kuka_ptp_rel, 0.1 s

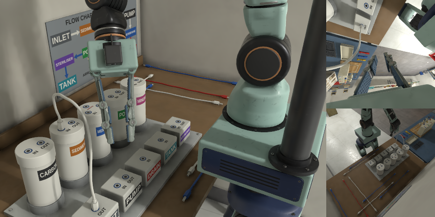R joints -10 8 13 132 37 58 47, 235 249 275, -37 42 -83, -74 -67 0, 26. Torso joints 434. Base. Camera -107 682 626, 43 -77 -48, -87 -49 1

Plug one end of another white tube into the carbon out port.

PTP_REL {A1 4.70, A2 1.19, A3 -3.08, A4 1.83, A5 1.09, A6 3.59, A7 -6.63}
